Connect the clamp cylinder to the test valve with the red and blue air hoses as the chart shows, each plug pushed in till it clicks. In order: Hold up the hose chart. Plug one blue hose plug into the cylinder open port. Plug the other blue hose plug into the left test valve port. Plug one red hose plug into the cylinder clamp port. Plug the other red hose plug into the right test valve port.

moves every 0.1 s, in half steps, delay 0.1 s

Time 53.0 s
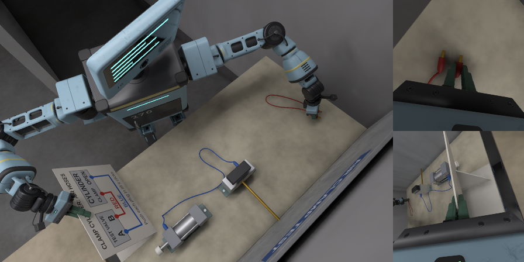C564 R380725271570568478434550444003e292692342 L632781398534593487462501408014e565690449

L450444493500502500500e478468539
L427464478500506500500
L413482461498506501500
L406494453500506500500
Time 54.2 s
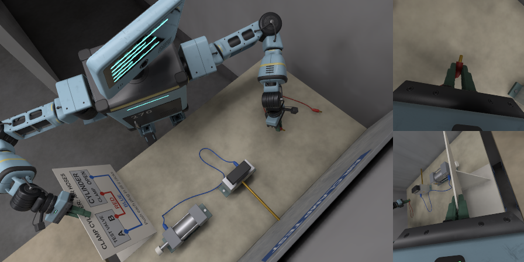C564 R380725271570568477434550444003e292692342 L577769374532593482450500413014e562685455

L405496452500508500500
L405496452500506500500
L404496450500506500500
L405496452500508500500
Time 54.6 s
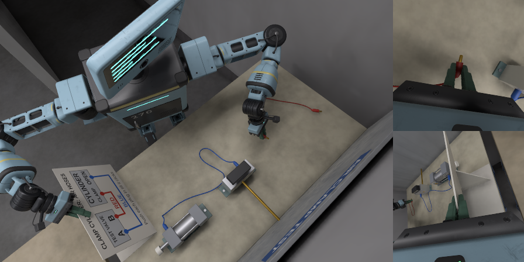C564 R380725271570568478434550444003e292692342 L557767364531593480446500416014e566692445

L407496450500508500500
L408496446500508500500e510558396
L409494441500506500500
L410494439500506500500
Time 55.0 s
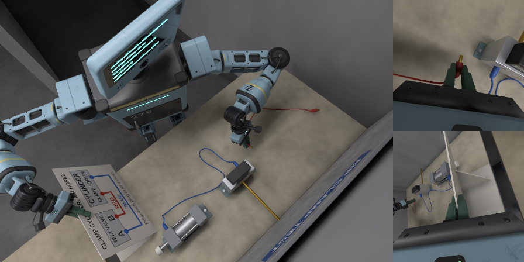C564 R380725271570568477434550444003e292692342 L537766353530593478441500419014e570705426

L412496441501508502500
L413494439500508500500
L414494437500508500500
L414496437498508501500e451526385
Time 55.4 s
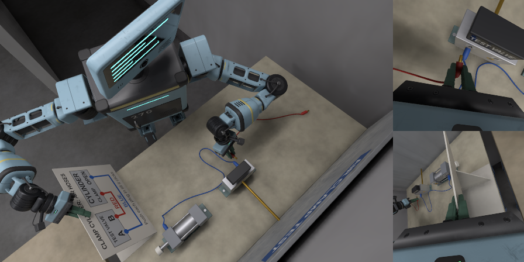C564 R380725271570568478434550444003e292692342 L517765339529593477436500423014e566717400

L412494438498506501500e451496385
L412492438498506501500e448470384
L414492437500508500500e443456391
L412494438500508500500e435456400
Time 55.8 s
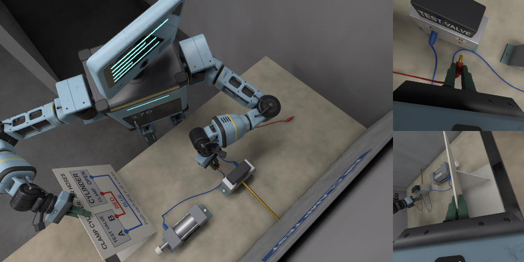C564 R380725271570568478434550444003e292692342 L499764326527593475433500426014e555717374

L412494438500508500500e430464410
L413494439501508502500e426482424
L415496438498508501500e422496435
L417502434498508501500e421500446
